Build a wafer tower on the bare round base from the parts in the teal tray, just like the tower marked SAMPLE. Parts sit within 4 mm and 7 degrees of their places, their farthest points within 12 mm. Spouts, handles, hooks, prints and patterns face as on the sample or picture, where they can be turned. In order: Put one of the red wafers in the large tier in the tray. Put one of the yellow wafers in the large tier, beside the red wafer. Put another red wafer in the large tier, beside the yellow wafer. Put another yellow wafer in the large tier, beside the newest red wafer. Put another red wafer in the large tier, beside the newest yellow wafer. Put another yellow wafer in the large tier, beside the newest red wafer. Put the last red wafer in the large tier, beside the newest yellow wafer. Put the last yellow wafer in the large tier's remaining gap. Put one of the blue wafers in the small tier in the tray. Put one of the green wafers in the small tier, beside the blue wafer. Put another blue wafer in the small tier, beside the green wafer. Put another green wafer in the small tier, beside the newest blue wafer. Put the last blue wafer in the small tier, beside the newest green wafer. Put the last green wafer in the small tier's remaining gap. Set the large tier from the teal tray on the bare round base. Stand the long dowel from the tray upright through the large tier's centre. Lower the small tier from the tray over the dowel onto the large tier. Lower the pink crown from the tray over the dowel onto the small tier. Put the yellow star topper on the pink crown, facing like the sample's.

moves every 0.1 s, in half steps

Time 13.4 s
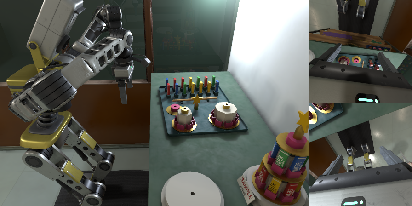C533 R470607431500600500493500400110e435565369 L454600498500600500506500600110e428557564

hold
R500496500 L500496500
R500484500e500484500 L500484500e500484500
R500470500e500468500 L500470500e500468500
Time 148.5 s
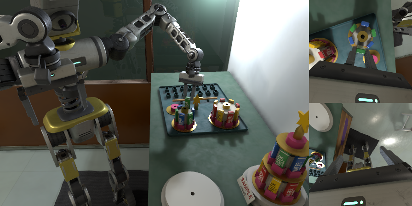C533 R439579361500600500418500442110e369536349 L538644476488596475410500543025e501554534

L500540500
L500536500
L500532500
L500526500
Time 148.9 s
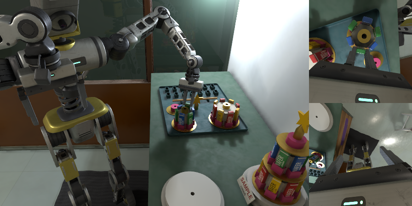C533 R439579361500600500418500442110e369536349 L538652476488596475410500543025e505557532

L500516500
hold
hold
L500500500500500500509
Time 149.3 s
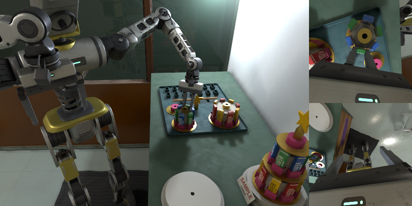C533 R439579361500600500418500442110e369536349 L538654476488596475410500543025e505557532

hold
hold
hold
L500490500
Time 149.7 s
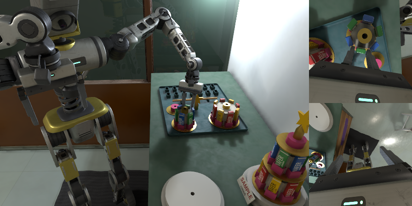C533 R439579361500600500418500442110e369536349 L538654476488596475410500543034e505557532

L500472500
L523460499
L564462498
L593472495500500500500
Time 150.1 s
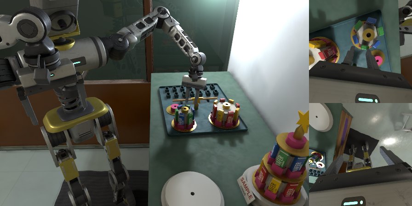C533 R439579361500600500418500442110e369536349 L544647476488596475410500543034e505557532

L606482494
L612488495
L613490497
L608490495
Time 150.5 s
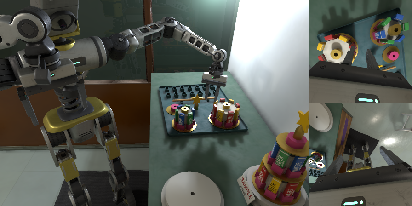C533 R439579361500600500418500442110e369536349 L568644475488596475410500543034e516569524

L598490495502498499500
L575498498
L548508499
L524512501
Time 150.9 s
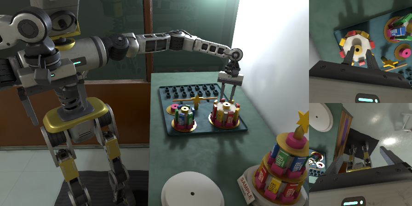C533 R439579361500600500418500442110e369536349 L585643474488596475410500543034e524580511

L510512501
L503508501
L500504500
hold
